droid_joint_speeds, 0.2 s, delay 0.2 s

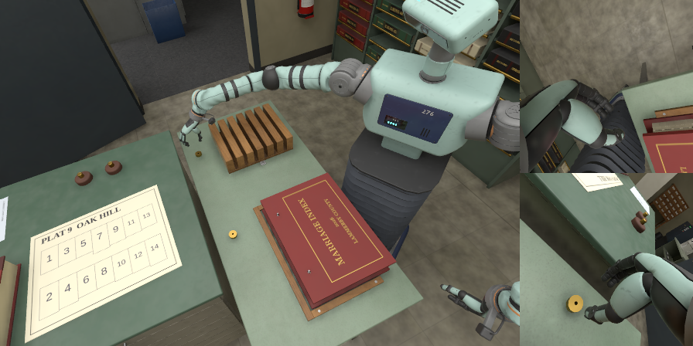R joints 5 76 8 58 91 -60 15, 402 -741 911, 0 0 -100, 87 -50 0, 44, tips 13 11 105, 18 67 105, 3 67 105. L joints 90 72 -87 86 153 -105 151, 486 261 1010, -20 -76 -62, 18 -65 74, 30, tips 12 -18 104, 17 -60 105, 3 -60 105. Torso joints 260. Base. Camera 860 62 1736, -45 -43 -78, -60 80 -9

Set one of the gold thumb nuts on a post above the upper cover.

[0.05, -0.02, -0.02, -0.05, -0.01, 0.01, -0.04, 0.45, 0.000, 0.000, 0.000, 0.000, 0.000, 0.000, 0.000, 0.000, 0.000, 0.00, 0.00, 0.00, 0.00, 0.00, 0.00, 0.00, 0.63, 0.000, 0.000, 0.000, 0.000, 0.000, 0.000, 0.000, 0.000, 0.000, 0.000, 0.000, 0.000, 0.00]
